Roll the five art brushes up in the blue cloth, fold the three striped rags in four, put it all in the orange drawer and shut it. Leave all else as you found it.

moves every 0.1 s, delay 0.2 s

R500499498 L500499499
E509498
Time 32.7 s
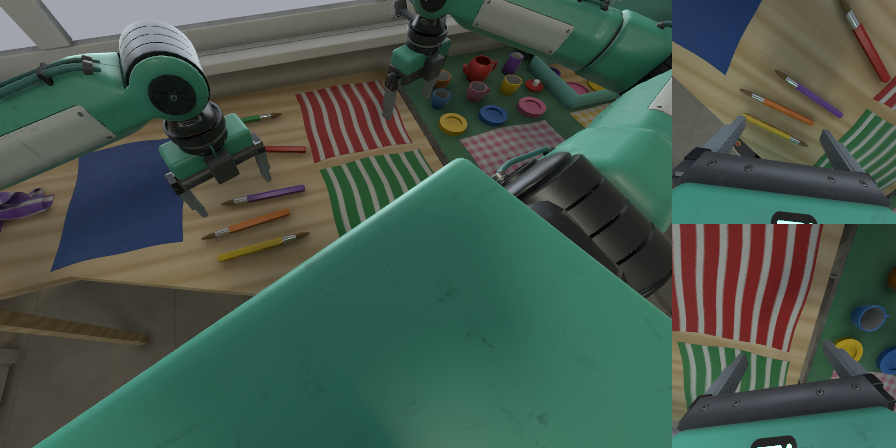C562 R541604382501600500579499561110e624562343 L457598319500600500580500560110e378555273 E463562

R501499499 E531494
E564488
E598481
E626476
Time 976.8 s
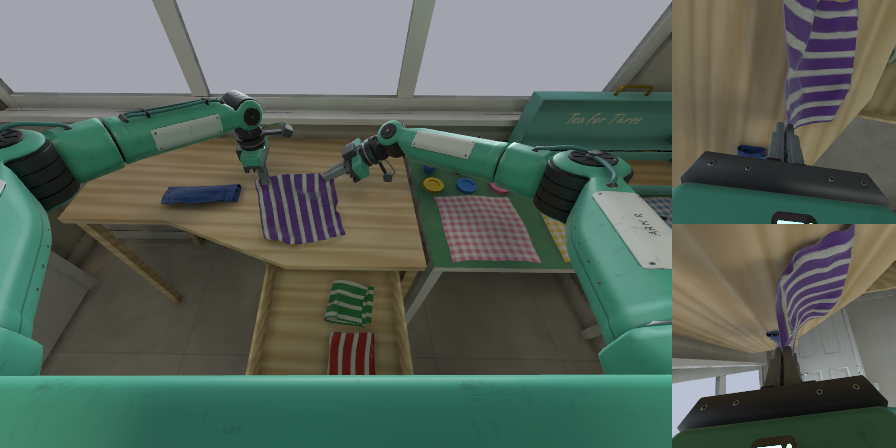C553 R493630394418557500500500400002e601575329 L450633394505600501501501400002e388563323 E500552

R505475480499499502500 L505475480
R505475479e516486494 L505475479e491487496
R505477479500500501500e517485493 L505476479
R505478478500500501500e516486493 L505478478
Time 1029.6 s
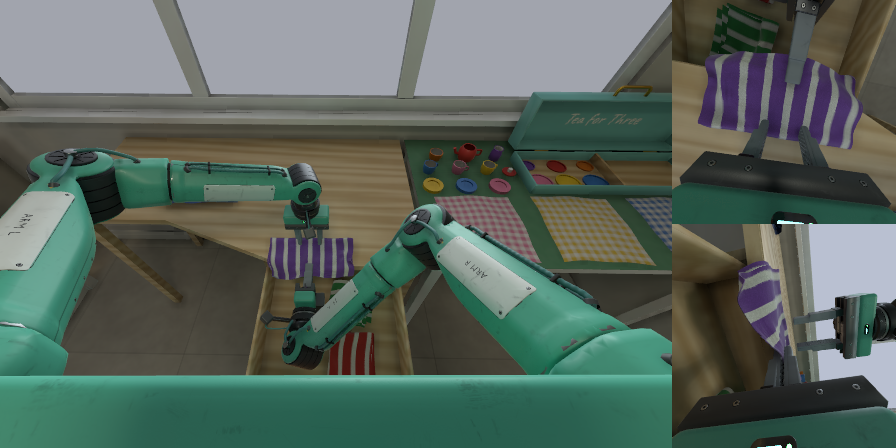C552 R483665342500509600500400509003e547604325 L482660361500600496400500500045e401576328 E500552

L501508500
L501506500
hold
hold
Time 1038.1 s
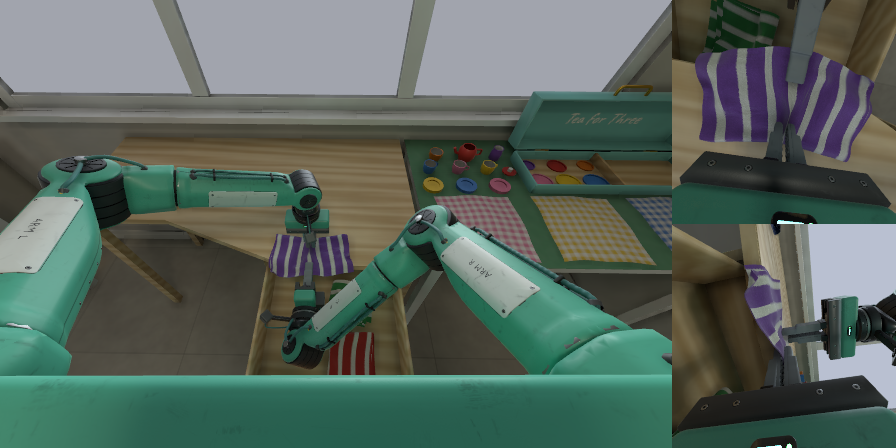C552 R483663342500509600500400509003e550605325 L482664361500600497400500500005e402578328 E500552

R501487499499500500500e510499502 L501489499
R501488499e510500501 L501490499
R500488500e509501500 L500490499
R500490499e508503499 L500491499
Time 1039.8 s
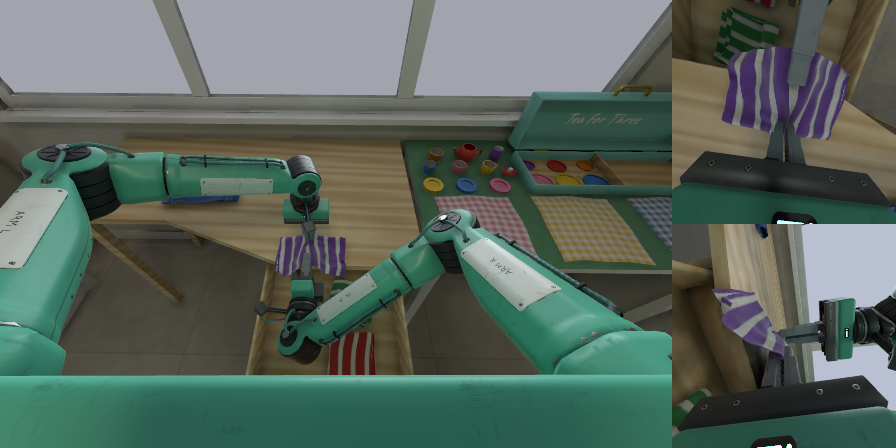C552 R482649343499512599500401512003e561608324 L482652361500600496400500499004e400572328 E500552

R500480499499499500500e514506496 L500480500500499500500
R500480498499499500500e514507496 L500479500500498500500
R500480498499498500500e514507495 L500479500500498501500
R501481498499498500500e513507495 L500481499500498501500
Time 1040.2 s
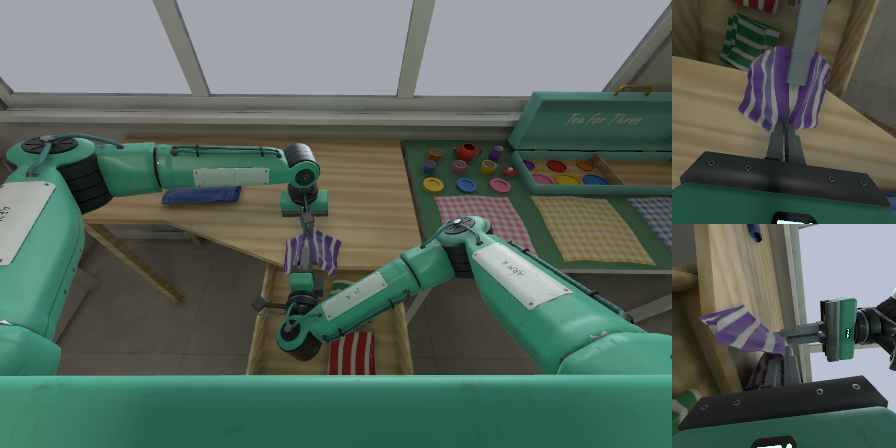C552 R482643343498513599500401513003e567611322 L482645361500600496400500498004e399568328 E500552

R501483499499498500500e511505495 L500483500501498500500
R500485498499498500500e509504496 L499486500501498500500
R500488498499498500500e508503497 L499488500500498500500
R500491498499497500500e508504497 L500491500500497500500
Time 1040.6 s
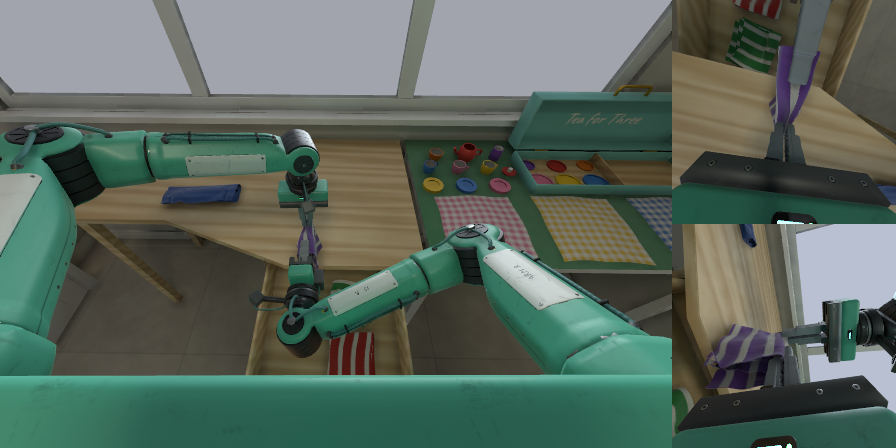C552 R482635343495515599499401515003e571613321 L481638361500600496400500495004e397564328 E500552

R500495498499496500500e510505496 L499494499501496500500
R501497498499495500500e512503496 L498496498501495500500
R501497496498493499500 L497497497500494500500
R502497496498491498500 L496498495500492500500
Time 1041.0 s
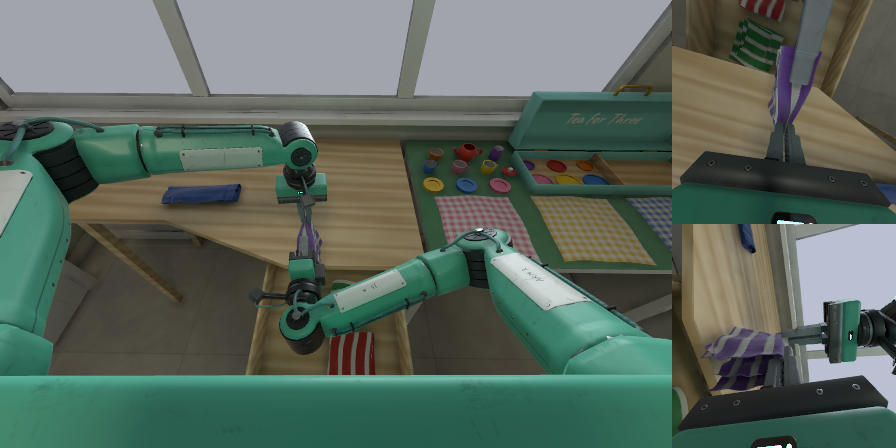C552 R482632343490517598498401517003e575615319 L481635361500600497401500489004e396563328 E500552

R502498496498489498500 L495498494500489500500
R502499495498488498500 L495497493501487500500
R503498494497486497500 L494497491500486500500
R503498494497485497500 L493497490500486500500
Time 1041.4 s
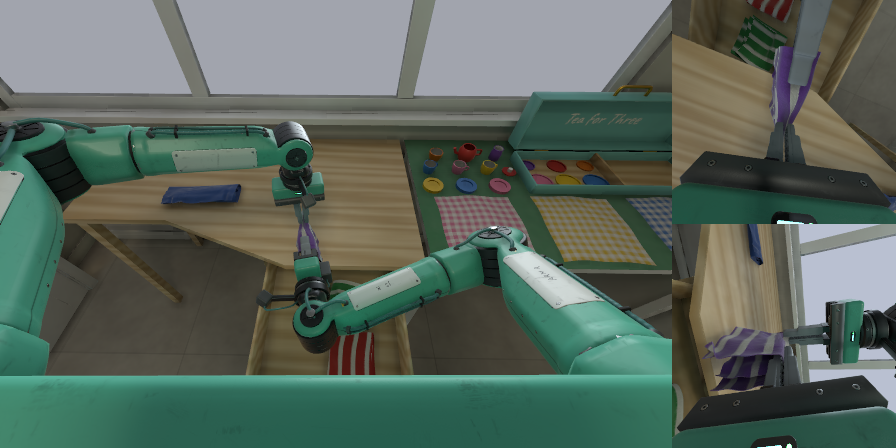C552 R483632342478519596494402518003e583611320 L479634360501600496403500477004e394563327 E500552

R503498495498484497500 L492498490500485500500
R502499495498483496500 L493498490500484500500
R502498495498482496500e528471505 L493498490500483500500
R502499495498482496500e527469505 L493498489500483499500
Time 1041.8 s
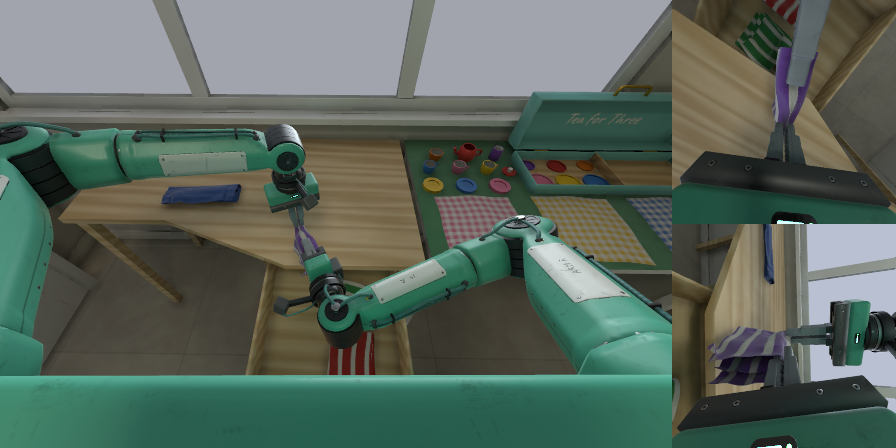C552 R484631340459523588485403519003e594603322 L476633356502600497410500457004e389563324 E500552

R502499495498483496500e525471503 L492498489501484499500
R502499495498484496500e523473501 L492499489500484500500
R502499496498485497500e521474500 L494499490500485500500
R502500497499485497500e519475500 L494499491500485500500
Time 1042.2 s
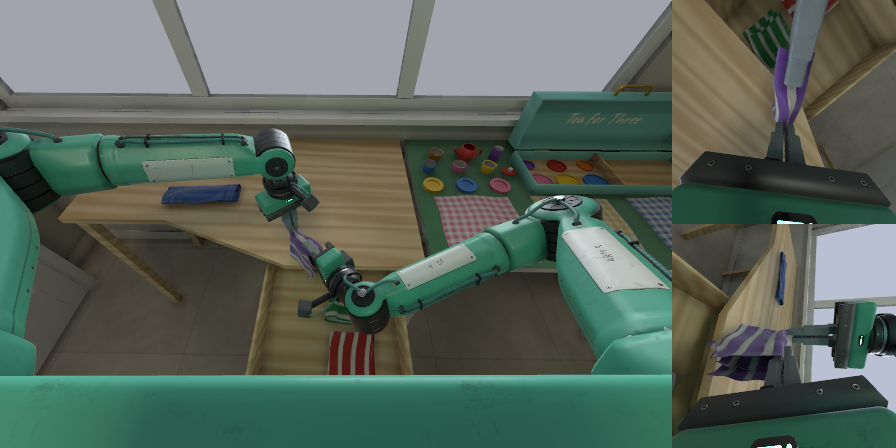C552 R484630337438529573474405516003e604591323 L472633351503600498424501435004e384563321 E500552

R501500497500485497500 L494499491500486500500e492499495
R500500497500485497500 L494500490501486500500e492497495
R500501498500484497500 L494501489501485500500e493499495
R499502498500483496500 L494502489501484500500
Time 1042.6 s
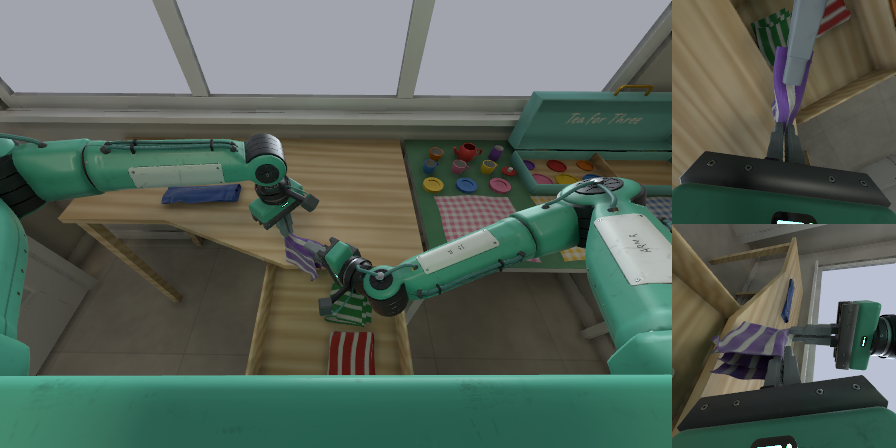C552 R484630336426532560469406511003e611581323 L470633348504600499437502422004e381563319 E500552

R499503498501483496500 L494503488501484500500
R499503498501483496500 L493503488501483500500
R499504497501483496500 L494504487501483500500
R499504498501483496500 L494504488501484500500
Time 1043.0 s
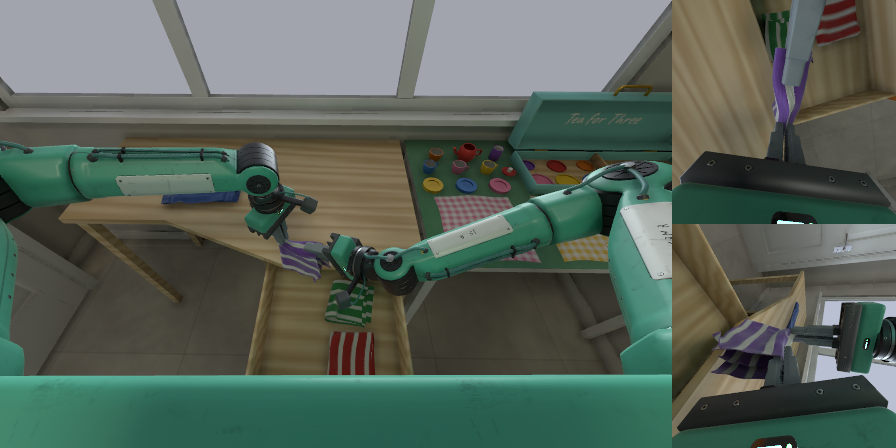C552 R483632336416535541462407501003e614574323 L468634344504600502457504410004e377564316 E500552

R498504498501483496500 L494504488501484500500
R498504498501484496500 L495504488501485500500
R499504498501486496500 L495504489501487500500
R499503499501487497500 L495504490501488500500
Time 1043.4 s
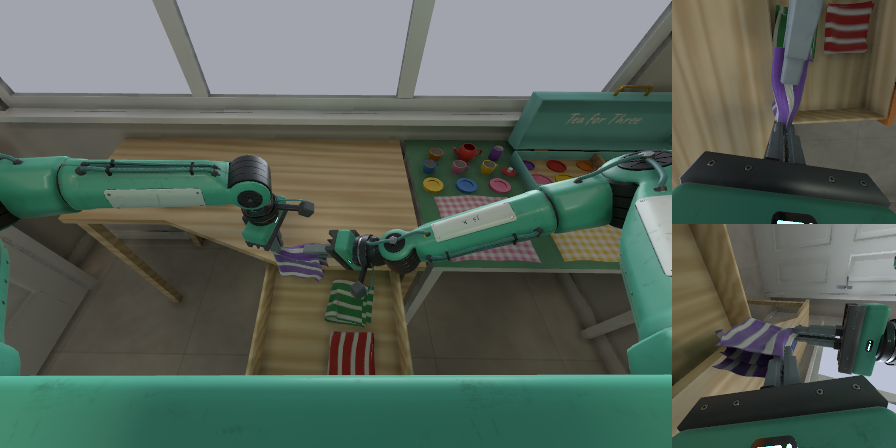C552 R482634335410539519458410490003e615570323 L465636339504600504479505402004e375566314 E500552

R499503499500489497500 L495503492501490500500
R499502499500491498500 L496503493500491500500
R500501500501494498500 L497502495500494501500
R501501500501497499500 L498501496500496501500
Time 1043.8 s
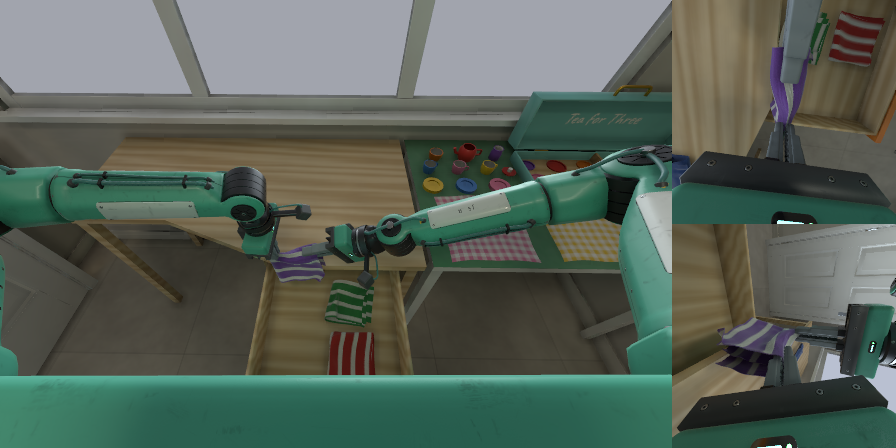C552 R481636335410543502457412481003e613570324 L464638336504600507497507400004e372568312 E500552

hold
hold
hold
hold
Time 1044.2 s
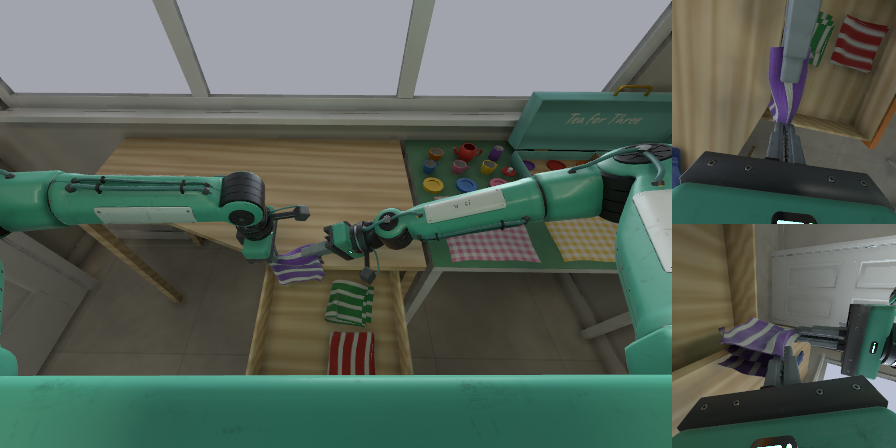C552 R481636335410544499457412479003e613570325 L464638335504600507501507400004e372568311 E500552

hold
hold
hold
hold
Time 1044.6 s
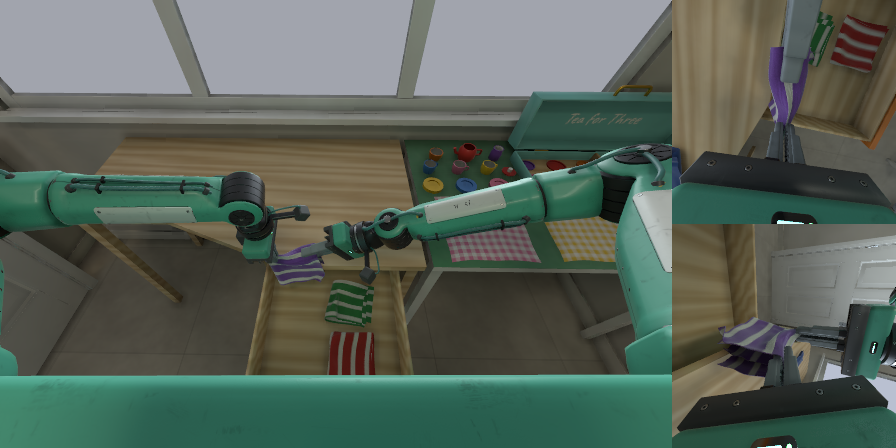C552 R481636335410544499457412479003e613570325 L464638335504600507501507400004e372568311 E500552

hold
R500502499501500499500 L497502498501501501500
R499506499503499499500 L497505497
R498510499504499498500 L496508497502500501500
R497512499505499498500 L496510497503500501500
R497514499505498498500 L496511497503501501500e500503499
R498516498505498498500 L497512498502501501500
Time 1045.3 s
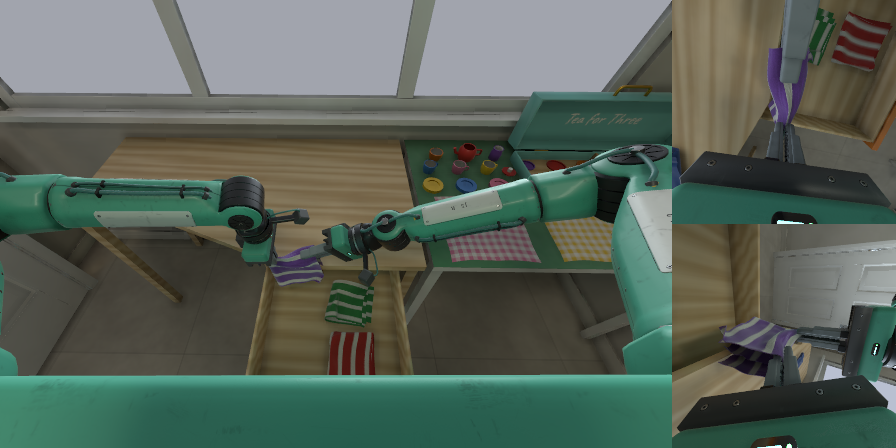C552 R480639334411545499456414475003e610570326 L463641334504599509501509400004e372570310 E500552

R499517499505498498500 L498514499502501501500
R500518500505498498500 L499515499502500500500
R500520500505498498500 L499518499502500500500
R500521499505498498500 L498520499
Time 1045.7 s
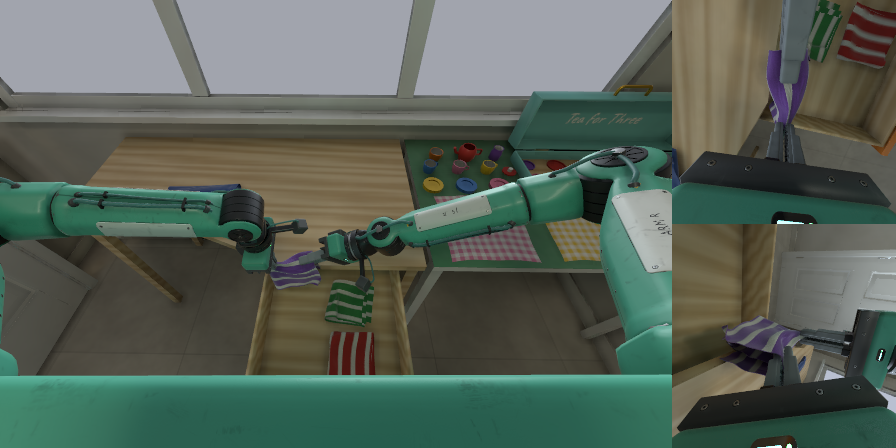C552 R479646334412548499455417468003e608574327 L462646334503599513500513401004e371572310 E500552

R500523499505498498500 L498522499501501501500
R500523500505498499500 L499521499502501501500
R500522500504498499500 L499521499
R501520499504498498500 L499520500502500500500
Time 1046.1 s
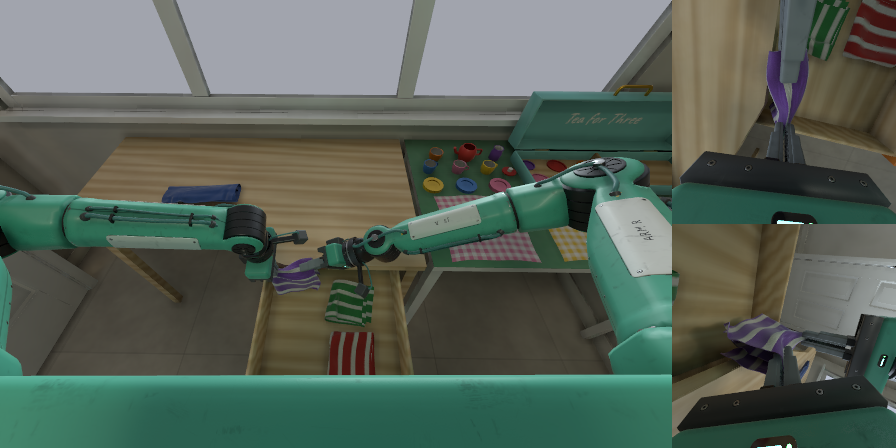C552 R479656334413550499455420460003e606581326 L461656334503599515500515401004e372577309 E500552

R501517499505498498500 L499517500
R500515499505498499500 L499513499502500500500e502505500
R501511498504498499500 L499510497
R501508496504499499500 L499508495502501501500
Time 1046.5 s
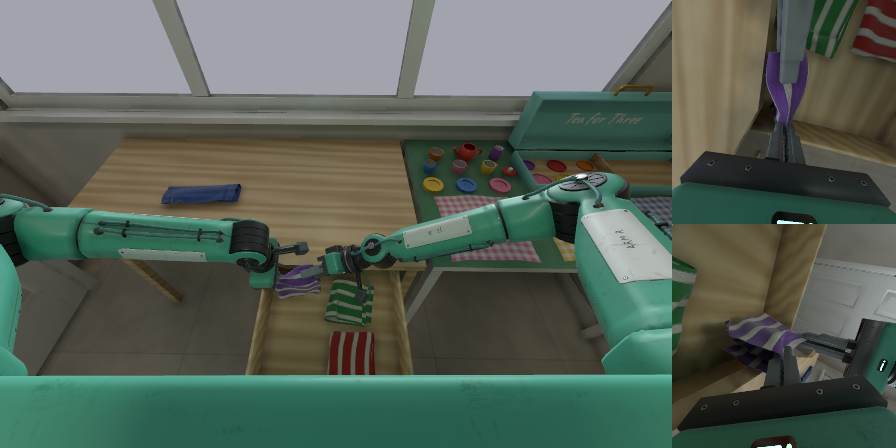C552 R478663334414551499455423454003e604586325 L461663334503599517501517401004e373581309 E500552

R501507492504499499500 L499506492502501501500
R501506489504498499500 L499504490503500500500
R502505487504498499500 L499504488503500500500
R502505485505498499500 L499504486503500501500
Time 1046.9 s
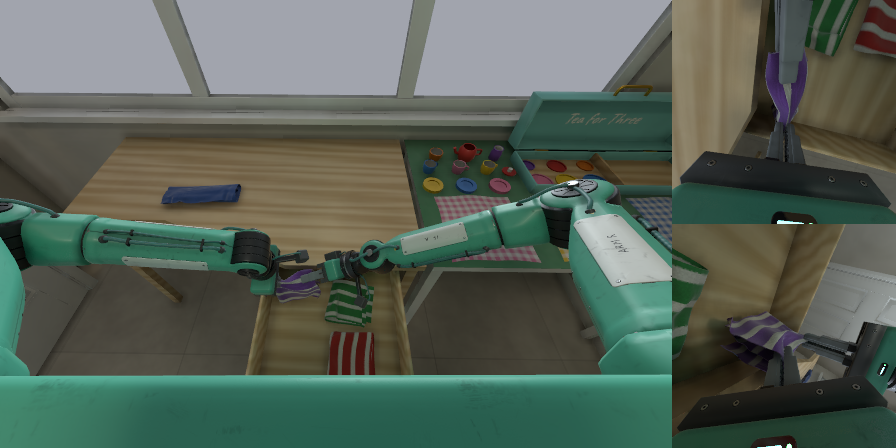C552 R478667332415552499456426449003e603588325 L461667331503598519500519402004e373583308 E500552

R501505485505498499500 L499504485503500501500
R501506485505497499500 L499505485
R501507485507496499500 L499506485502501501500
R501508484509495499500 L499507485503501501500
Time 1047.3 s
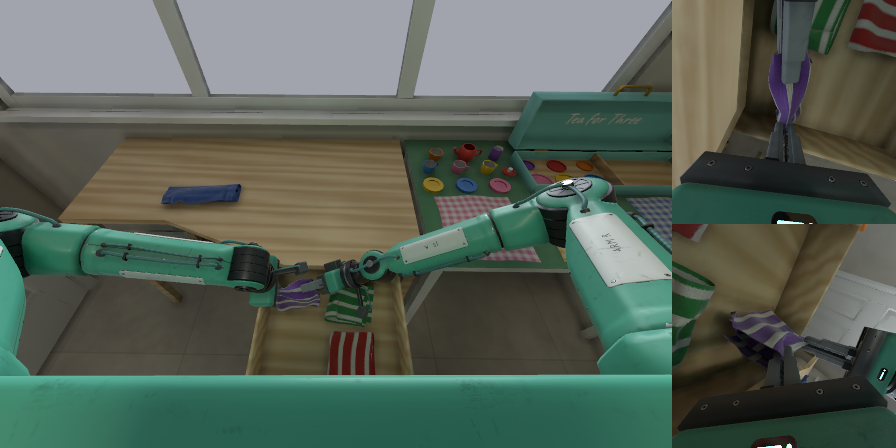C552 R478669326415553499457430443003e602587326 L461669326503597523501523403004e372586306 E500552

R502509483510494498500 L499508484504500501500
R502509484510494498500 L499508484503500500500
R501507487508495499500 L499507487502500500500
R502505490506496499500 L499505491502500501500
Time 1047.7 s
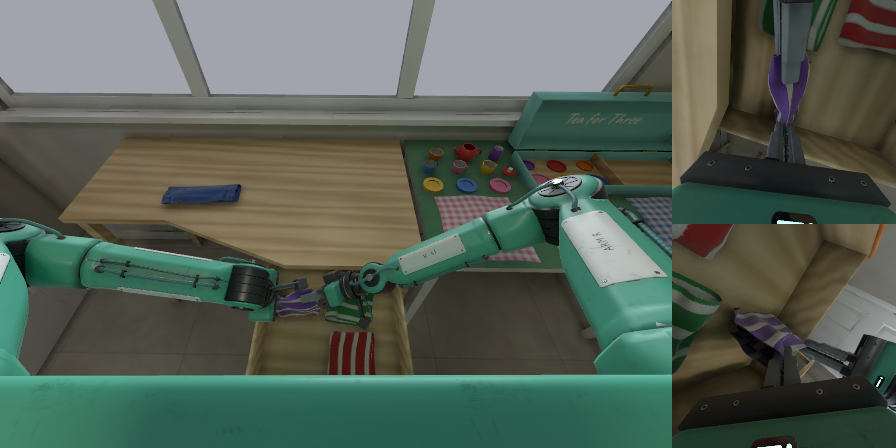C552 R478672320416554499461438432003e598586328 L461672320503596527501527404004e372591304 E500552

R502502494504498499500 L499502495
hold
hold
hold
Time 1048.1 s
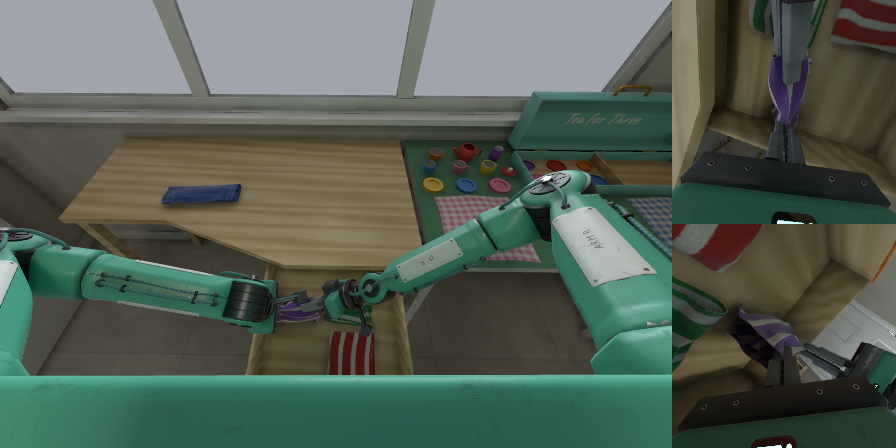C552 R478674317416555499464444426003e596585329 L461674317503596529501529404004e372592303 E500552

R501501496502499500500 L499500496e501498502
R501502492504498500500e492496504 L500502493
R501503487506497499500e487492507 L500504489499501501500
R500504485507496499500e484492508 L501505486
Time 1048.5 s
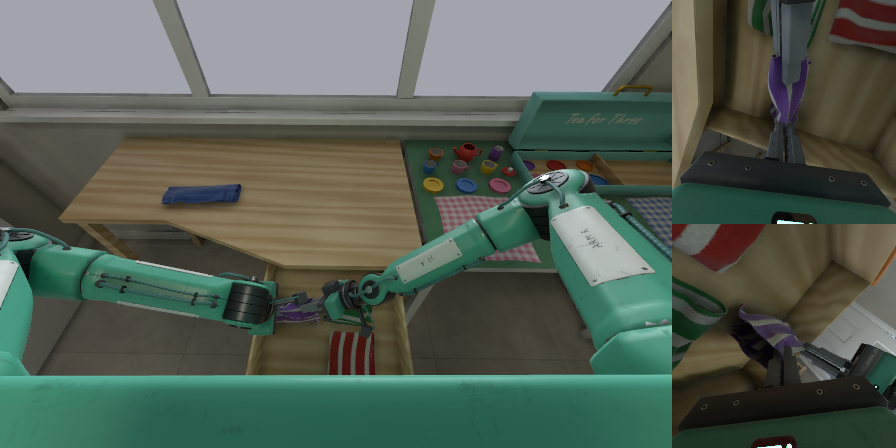C552 R478675315416554499465445424003e595585329 L461675316503596529501529404004e372593303 E500552

R499505484508495499500e484496506 L501505485
R500505484508494499500e487499504 L501506486499500500500
R500505485508494498500e489501502 L501507486
R500507486508495498500e491504501 L500508487498500500500
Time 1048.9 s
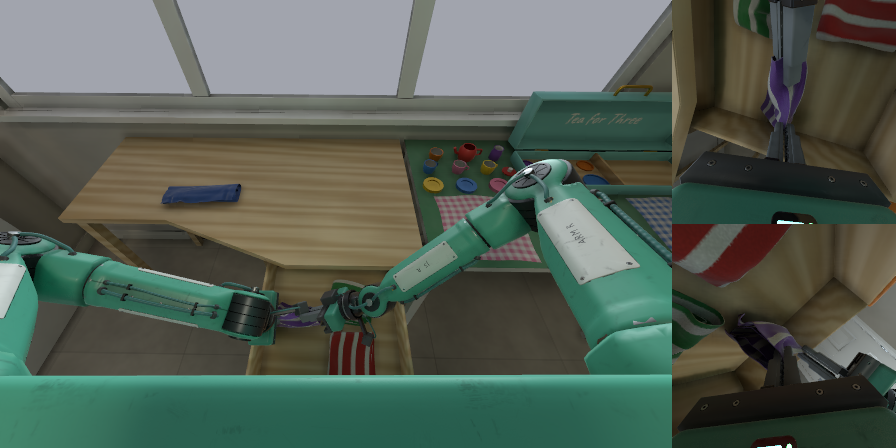C552 R478677309417556499470454416003e589583332 L462677310503596528500528404004e373595302 E500552

R500508486509495498500e490507500 L500509487498500501500
R501510486508494498500e492507500 L500509488497500501500
R501509488508494498500e493507499 L501508489497500500500
R501509489508494499500e493507499 L500509489
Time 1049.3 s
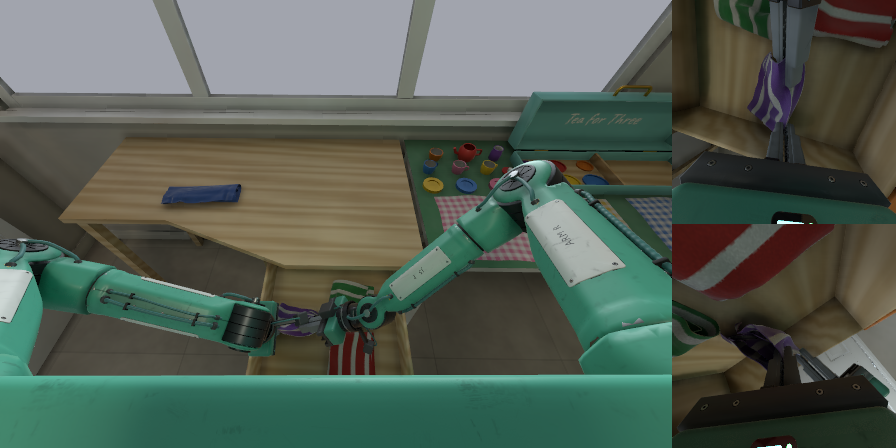C552 R478680304418558500476466409003e585585332 L462681305503597525500525403004e374598301 E500552

R501509490508494499500e492506500 L500509489498500500500
R501510490507494498500e492506500 L500509490497500500500
R501510491507495498500e492507499 L500509491497500500500
R501510491507495498500e492507499 L500510491497500501500
